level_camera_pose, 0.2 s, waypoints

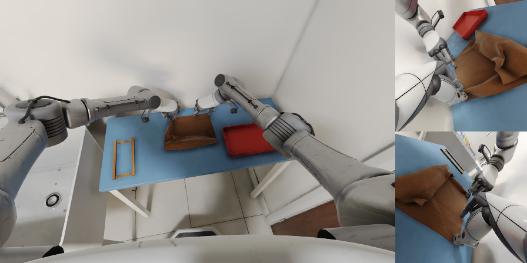R 23 737 594, -13 97 19, -98 -11 -15, 30, tips 13 18 134, 16 82 135, 7 47 80, -11 43 71. L -126 732 570, -3 98 20, -98 1 -20, 0, tips 17 -40 135, 18 -55 136, 7 -48 68, -11 -47 60. Base. Head -3 56. Camera 756, 0 83 56, 100 0 0
R506684398487597519402489485030t500500500i500500500m500500500r500500500 L469683392497598520402501480000t500500500i500500500m500500500r500500500 B500500500 E500500

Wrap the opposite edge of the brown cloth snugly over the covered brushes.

R506685398488597519401491486035t499496500 L469683393497598520402501480000t502482494i503517493m500501501 E501500
